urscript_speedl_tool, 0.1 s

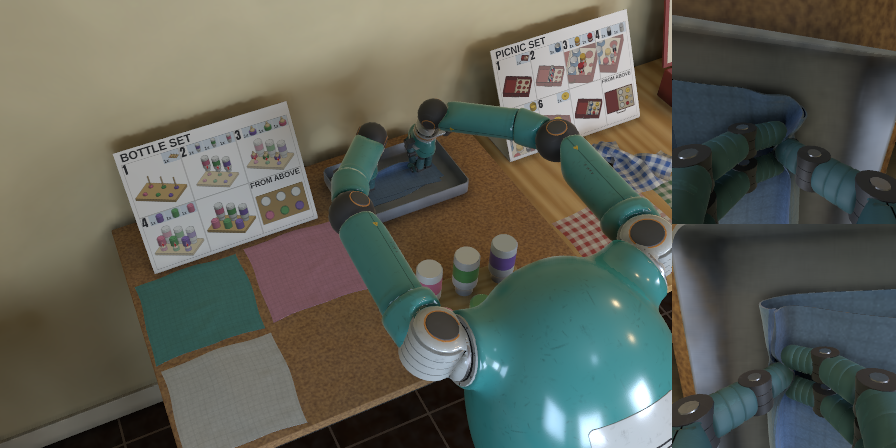R 125 1380 1507, -16 93 33, 42 37 -83, 0, tips 0 -3 141, 12 6 144, -12 7 144. L -22 1379 1432, -16 93 33, -41 -37 83, 0, tips 0 3 141, 12 -6 144, -12 -6 144. Base. Camera 1405, -4 73 68, 100 6 0

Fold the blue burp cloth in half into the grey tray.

speedl(in_tool([-0.003, -0.005, -0.003, 0.00, -0.04, -0.10]), a=5) # right
rq_move(255) # right
set_thumb([0.000, 0.000, 0.000]) # right
set_index([0.000, 0.000, 0.000]) # right
set_middle([0.000, 0.000, 0.000]) # right
speedl(in_tool([0.001, -0.015, -0.009, 0.02, 0.06, -0.05]), a=5) # left
rq_move(255) # left
set_thumb([0.000, 0.000, 0.000]) # left
set_index([0.000, 0.000, 0.000]) # left
set_middle([0.000, 0.000, 0.000]) # left
set_base([0.000, 0.000, 0.00])
